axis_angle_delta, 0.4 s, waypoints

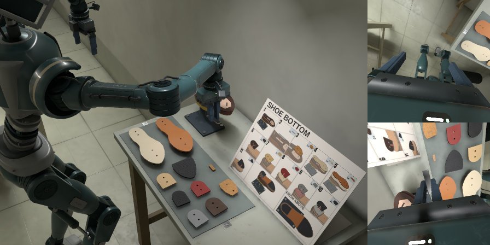R 479 -432 201, -2 -12 -99, -97 23 -1, 13. L 328 130 316, 0 0 -100, 0 -100 0, 110. Base. Camera -353 -1172 1077, 53 57 -63, 73 -68 0

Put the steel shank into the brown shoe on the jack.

right position: 9.7 10.4 2.4; rotation: -0.94 0.23 0.24 6.2; gripper: 0.8
left position: 0.0 0.0 0.0; rotation: -0.94 -0.03 0.33 0.1
base: 0.0 0.0 0.0
